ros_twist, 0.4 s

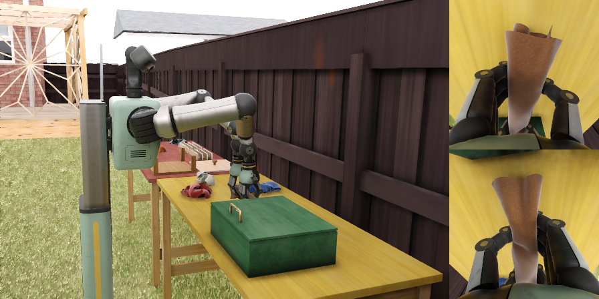R 539 -72 81, 7 0 -100, -100 -1 -7, 5, tips 0 -18 145, 23 4 146, 0 5 146, -23 4 147. L 542 64 81, 5 1 -100, 100 1 5, 24, tips 0 26 144, 23 -12 145, 0 -16 146, -23 -15 146. Base. Camera -126 -1734 634, 31 94 -18, 95 -31 1

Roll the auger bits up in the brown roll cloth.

right_twist: {linear: {x: 0.128, y: 0.000, z: 0.007}, angular: {x: 0.01, y: -0.11, z: 0.00}}
right_gripper: {position: 0.003}
right_thumb: {thumb_x: 0.000, thumb_y: 0.000, thumb_z: 0.000}
right_index: {index_x: 0.000, index_y: 0.000, index_z: 0.000}
right_middle: {middle_x: 0.000, middle_y: 0.000, middle_z: 0.000}
right_ring: {ring_x: 0.000, ring_y: 0.000, ring_z: 0.000}
left_twist: {linear: {x: 0.128, y: -0.001, z: 0.005}, angular: {x: 0.01, y: -0.09, z: 0.00}}
left_gripper: {position: 0.009}
left_thumb: {thumb_x: 0.000, thumb_y: 0.000, thumb_z: 0.000}
left_index: {index_x: 0.000, index_y: 0.000, index_z: 0.000}
left_middle: {middle_x: 0.000, middle_y: 0.000, middle_z: 0.000}
left_ring: {ring_x: 0.000, ring_y: 0.000, ring_z: 0.000}
cmd_vel: {linear: {x: 0.000, y: 0.000}, angular: {z: 0.000}}
